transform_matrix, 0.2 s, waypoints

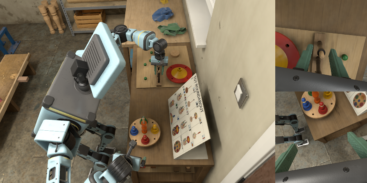R 412 -279 256, 4 54 -84, 100 -9 -1, 110. L 485 382 122, 0 -21 -98, -100 -1 1, 36. Base. Camera 550 -625 1190, -14 61 -78, 99 14 -6
right matrix: 0.081 0.996 0.042 0.412 0.835 -0.091 0.542 -0.279 0.544 -0.009 -0.839 0.256; gripper: 0.110
left matrix: 0.016 -1.000 -0.003 0.485 -0.977 -0.015 -0.213 0.382 0.213 0.007 -0.977 0.122; gripper: 0.036
base: 0.000 0.000 0.000

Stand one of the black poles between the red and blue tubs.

right matrix: 0.082 0.996 0.041 0.412 0.835 -0.091 0.542 -0.280 0.544 -0.010 -0.839 0.256
left matrix: 0.016 -1.000 -0.003 0.485 -0.977 -0.015 -0.213 0.382 0.212 0.007 -0.977 0.121; gripper: 0.000
